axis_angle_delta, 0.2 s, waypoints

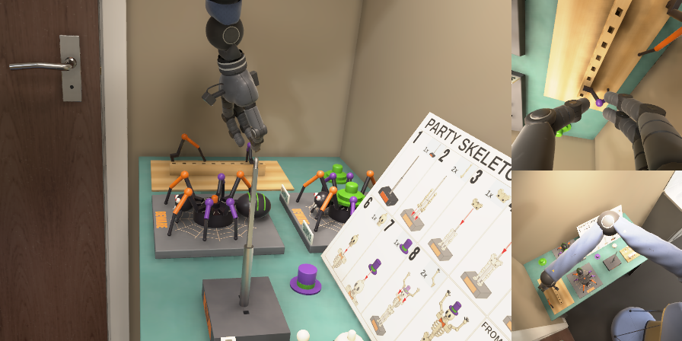R 951 -122 883, 34 -6 -94, 35 94 6, 22, tips 0 -23 177, 15 21 178, -15 21 178. Base. Camera 20 -826 1276, 75 55 -37, 61 -79 8

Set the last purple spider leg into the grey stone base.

position: 0.3 -0.1 -0.8; gripper: 2.2; thumb: 0.0 0.0 0.0; index: 0.0 0.0 0.0; middle: 0.0 0.0 0.1
base: 0.0 0.0 0.0
